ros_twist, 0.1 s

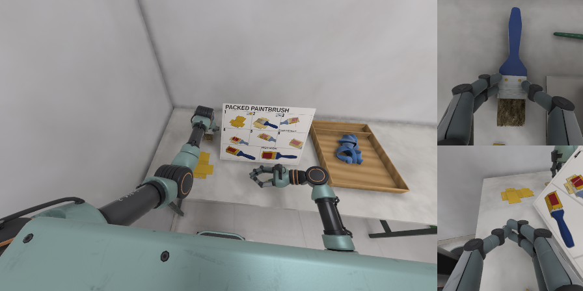R 407 -122 93, 14 87 -47, 99 -16 0, 0, tips 0 -6 145, 12 2 146, -12 2 146. L 697 124 50, 42 3 -90, 1 -100 -3, 34, tips 0 27 144, 12 -21 146, -12 -26 146. Base. Camera 127 6 704, 57 6 -82, 10 -99 0

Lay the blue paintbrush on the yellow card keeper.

right_twist: {linear: {x: 0.000, y: 0.000, z: 0.000}, angular: {x: 0.00, y: 0.00, z: 0.00}}
right_gripper: {position: 0.000}
right_thumb: {thumb_x: 0.000, thumb_y: 0.000, thumb_z: 0.000}
right_index: {index_x: 0.000, index_y: 0.000, index_z: 0.000}
right_middle: {middle_x: 0.000, middle_y: 0.000, middle_z: 0.000}
left_twist: {linear: {x: -0.147, y: 0.102, z: 0.035}, angular: {x: 0.00, y: -0.03, z: -0.66}}
left_gripper: {position: 0.019}
left_thumb: {thumb_x: 0.000, thumb_y: 0.000, thumb_z: 0.000}
left_index: {index_x: 0.000, index_y: 0.000, index_z: 0.000}
left_middle: {middle_x: 0.000, middle_y: 0.000, middle_z: 0.000}
cmd_vel: {linear: {x: 0.000, y: 0.000}, angular: {z: 0.00}}
